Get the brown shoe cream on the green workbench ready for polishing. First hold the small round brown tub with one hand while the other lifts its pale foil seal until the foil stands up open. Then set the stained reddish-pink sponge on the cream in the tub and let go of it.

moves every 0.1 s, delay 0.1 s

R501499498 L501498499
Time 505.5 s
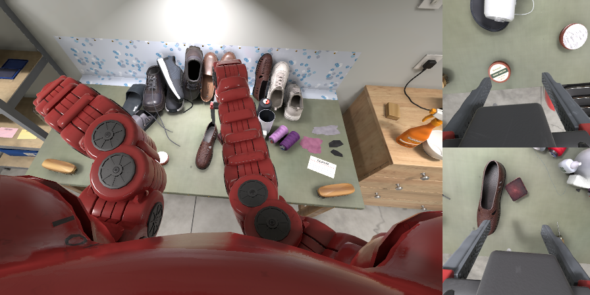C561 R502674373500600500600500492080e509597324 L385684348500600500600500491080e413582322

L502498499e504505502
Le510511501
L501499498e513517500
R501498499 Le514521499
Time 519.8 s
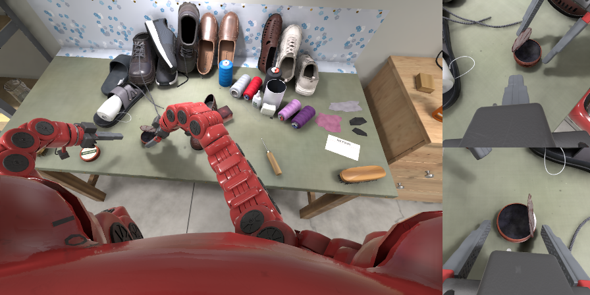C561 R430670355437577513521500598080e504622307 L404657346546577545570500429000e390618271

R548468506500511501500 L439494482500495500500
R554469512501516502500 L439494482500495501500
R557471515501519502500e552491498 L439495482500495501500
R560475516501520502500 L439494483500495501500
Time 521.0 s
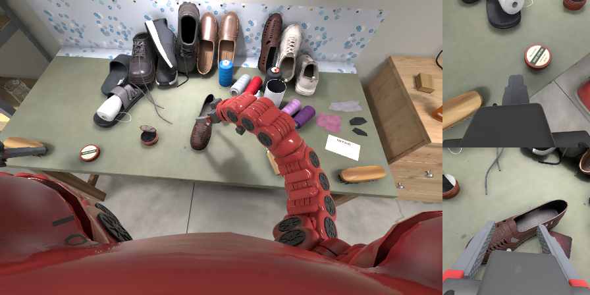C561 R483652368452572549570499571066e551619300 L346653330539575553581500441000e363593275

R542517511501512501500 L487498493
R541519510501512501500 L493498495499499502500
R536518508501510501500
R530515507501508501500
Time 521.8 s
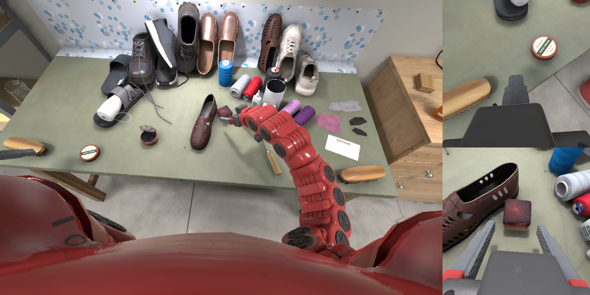C561 R508663375464571561586500551066e560625294 L339652328537576553582500443000e357586272

hold
R501499499
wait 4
R497505505
R493511512
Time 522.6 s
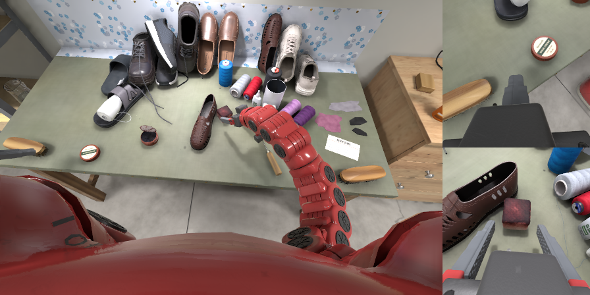C561 R508663375464571561586500551066e561626293 L339652328537576553582500443000e357586272

R490518518
R488520519
R490519518
R490515514501500500497
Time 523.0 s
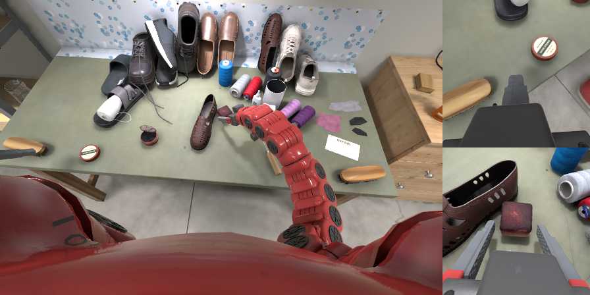C561 R505669380464571560586500551066e555628296 L339652328537576553582500443000e358586272

R494510509501500500496
R496504505
R500501502500500500497
R501500501
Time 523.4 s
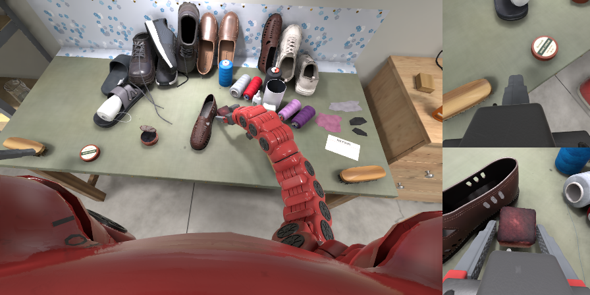C561 R502673384463571560586500552062e550631299 L339652328537576553582500443000e358586272

R501500500500500500497
hold
R501499499501500500497
R501499499
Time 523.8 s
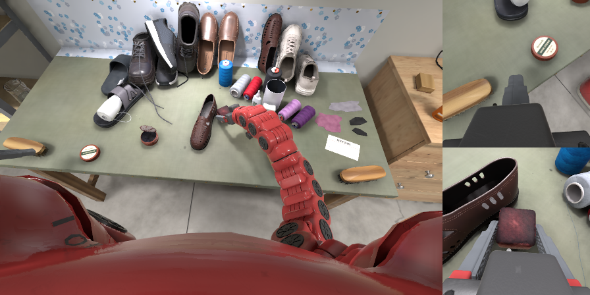C561 R502673385463571560586500552056e550631299 L339652328537576553582500443000e358586272

R501499499500501500497
hold
R501499500500500500497
hold
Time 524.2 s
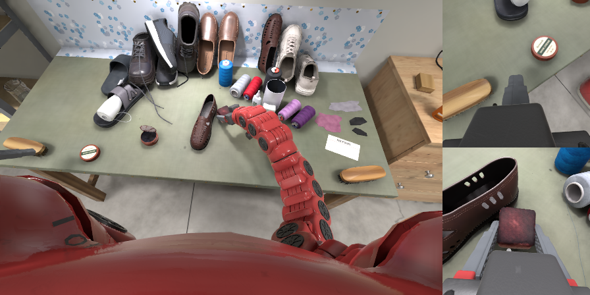C561 R502673385464571561586500551051e550631299 L339652328537576553582500443000e358586272

R501499499500500500497
R501493498
R503485495500500500497
R505473492
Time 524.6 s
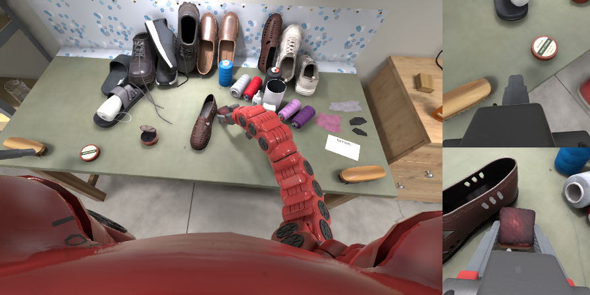C561 R502673384464571561586500551047e550631299 L339652328537576553582500443000e358586272

R506462489500500500497
R499455486500501501500e511476502
R488454482500503501500
R472460478499506500500
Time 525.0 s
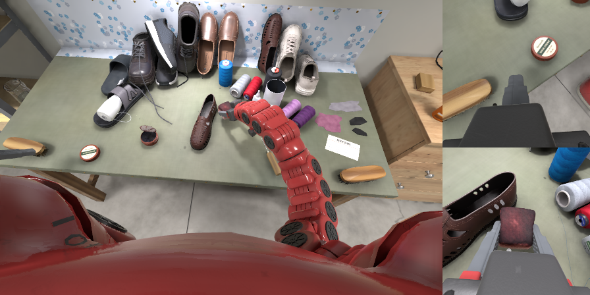C561 R503662382464571561586500550043e554625299 L339652328537576553582500443000e357586272

R458469475499509500500
R448479474498511500500
R443487473498512500500
R442491473498512500500
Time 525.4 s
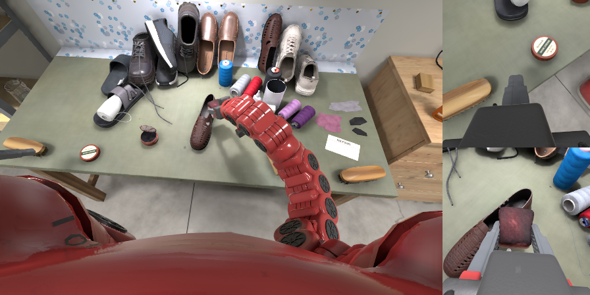C561 R492651374470572563591500542043e547619299 L339652328537576553582500443000e357586272

R442494472498513500500
R442495472498513500500
R441495471499513500500e429493489
R443497471499512499500e428493485
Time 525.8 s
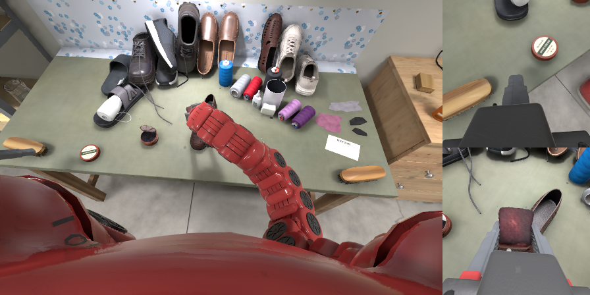C561 R472650365480573565596501529043e525619298 L339652328537576553582500443000e358586272

R444499472499512499500e428492480
R445502472498511499500e427494475
R444504472499511500500
R445507473499510500500
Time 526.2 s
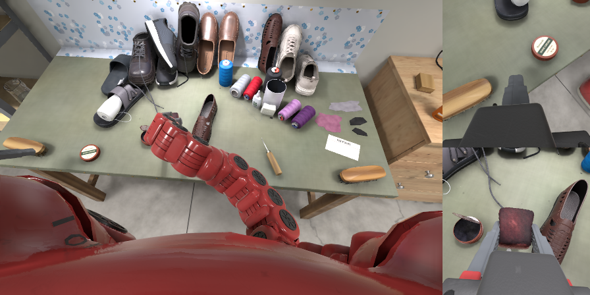C561 R455649357489574566599501516043e502617292 L339652328537576553582500443000e358586273

R447512475499510500500
R454517483499510500500
R463524493499511499500e436490467
R474526502499509499500e446489479
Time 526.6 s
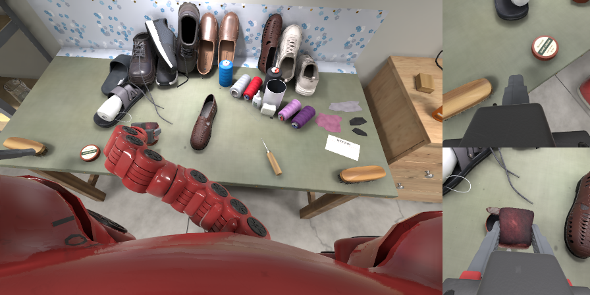C561 R434654349498576565600501502043e478615281 L339652328537576553582500443000e358586273

R483523508499507499500
R492515509500504500500
R497508506
hold
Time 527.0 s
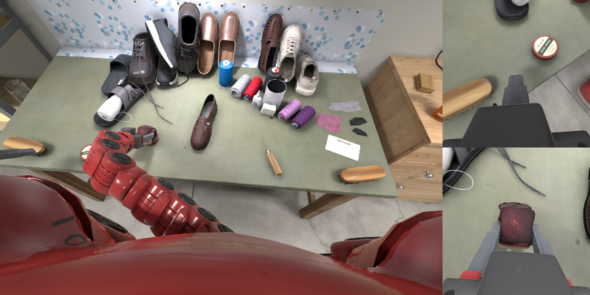C561 R427662351506577564600500492043e462610275 L339652328537576553582500443000e358586273

hold
hold
hold
R502502503
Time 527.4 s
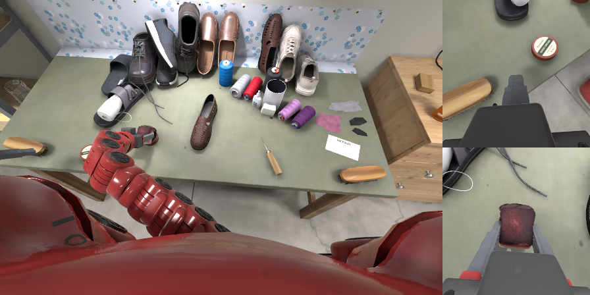C561 R427663352505576564600500492043e461610275 L339652328537576553582500443000e358586273

R502505505
R503508506
R502509504
R501507502
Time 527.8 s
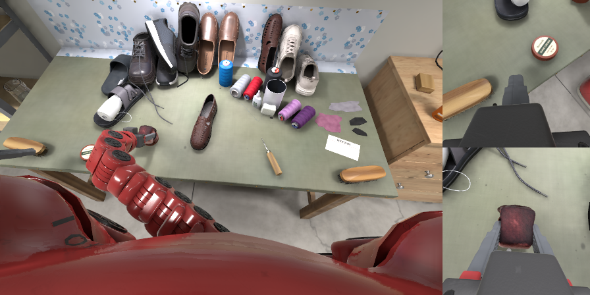C561 R427665353506577564600500492043e461610276 L339652328537576553582500443000e358586273

R500504500
R501502499
hold
hold
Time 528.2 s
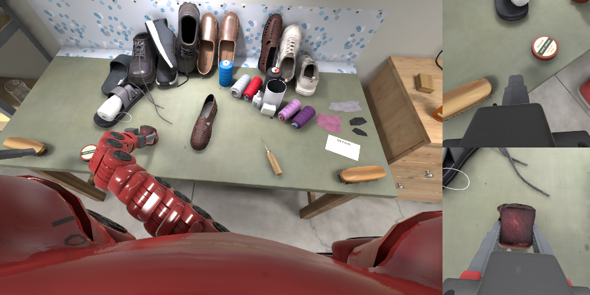C561 R427667354505576564600500492043e461610276 L339652328537576553582500443000e358586273

hold
R502499499500500500529
hold
hold
hold
